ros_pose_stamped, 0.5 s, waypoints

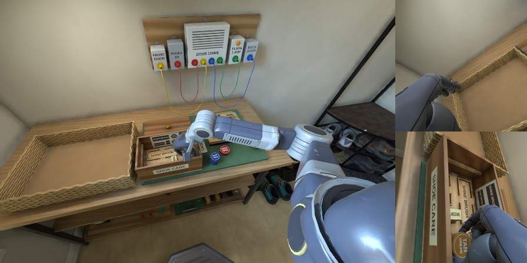R 480 -89 72, 0 -21 -98, 63 76 -16, 25, tips 15 19 124, 15 73 125, 6 45 63, -10 43 56, -22 42 50. L 470 388 374, 0 0 -100, -100 0 0, 96, tips 15 12 123, 21 -106 124, 4 -106 125, -13 -107 122, -28 -104 102. Base. Head -17 46. Camera 110 -22 608, 66 -20 -72, -29 -96 0
right_pose: {position: {x: 0.4802, y: -0.0891, z: 0.0716}, orientation: {x: 0.335, y: 0.936, z: -0.099, w: 0.036}}
right_gripper: {position: 0.0248}
right_thumb: {thumb_x: 0.0152, thumb_y: 0.0192, thumb_z: 0.1240}
right_index: {index_x: 0.0150, index_y: 0.0731, index_z: 0.1252}
right_middle: {middle_x: 0.0064, middle_y: 0.0449, middle_z: 0.0631}
right_ring: {ring_x: -0.0100, ring_y: 0.0429, ring_z: 0.0556}
right_little: {little_x: -0.0219, little_y: 0.0418, little_z: 0.0505}
left_pose: {position: {x: 0.4698, y: 0.3880, z: 0.3742}, orientation: {x: 0.707, y: -0.707, z: 0.000, w: 0.001}}
left_gripper: {position: 0.0960}
left_thumb: {thumb_x: 0.0151, thumb_y: 0.0120, thumb_z: 0.1231}
left_index: {index_x: 0.0211, index_y: -0.1057, index_z: 0.1242}
left_middle: {middle_x: 0.0040, middle_y: -0.1062, middle_z: 0.1253}
left_ring: {ring_x: -0.0125, ring_y: -0.1069, ring_z: 0.1215}
left_little: {little_x: -0.0281, little_y: -0.1044, little_z: 0.1022}
base: {forward: 0.0000, left: 0.0000, turn_left: 0.000}
head: {pan: -0.295, tilt: 0.803}

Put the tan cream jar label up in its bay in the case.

right_pose: {position: {x: 0.4785, y: -0.0897, z: 0.0577}, orientation: {x: 0.329, y: 0.939, z: -0.092, w: 0.043}}
right_gripper: {position: 0.0098}
right_thumb: {thumb_x: 0.0160, thumb_y: 0.0305, thumb_z: 0.1221}
right_index: {index_x: 0.0164, index_y: 0.0617, index_z: 0.1230}
right_middle: {middle_x: 0.0065, middle_y: 0.0450, middle_z: 0.0632}
right_ring: {ring_x: -0.0103, ring_y: 0.0423, ring_z: 0.0558}
right_little: {little_x: -0.0215, little_y: 0.0418, little_z: 0.0504}
left_pose: {position: {x: 0.4699, y: 0.3878, z: 0.3744}, orientation: {x: 0.707, y: -0.707, z: -0.001, w: 0.001}}
